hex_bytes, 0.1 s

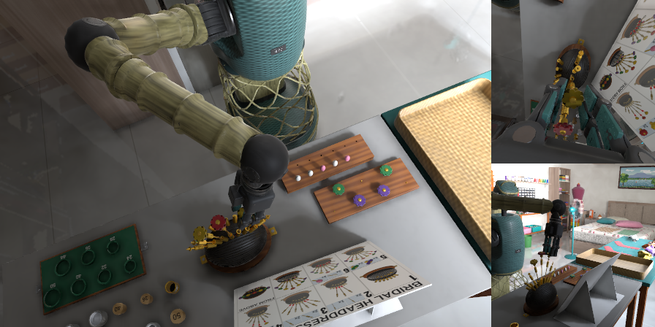R -96 727 219, -26 96 -12, 36 -2 -93, 33. Base. Camera 1001, -12 90 43, 99 13 0

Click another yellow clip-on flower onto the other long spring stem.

7FF7FE839800800800FEE800800800
